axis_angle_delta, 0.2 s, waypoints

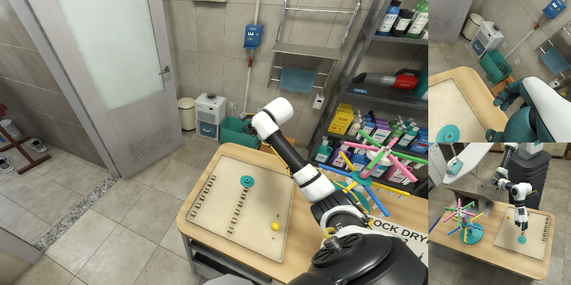R 488 -498 277, -1 0 -100, 87 -49 0, 38, tips 15 20 124, 24 73 126, 6 73 126, -10 40 66, -22 39 60. Base. Head -30 42. Camera 64 -48 790, 64 -37 -67, -50 -87 0

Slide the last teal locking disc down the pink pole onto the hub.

position: -0.5 0.8 -6.3; rotation: 0.03 0.01 1.00 2.0; gripper: 3.8; thumb: 0.0 0.0 0.0; index: 0.0 0.0 0.0; middle: 0.0 0.0 0.0; ring: 0.0 0.0 0.0; little: 0.0 0.0 0.0
base: 0.0 0.0 0.0
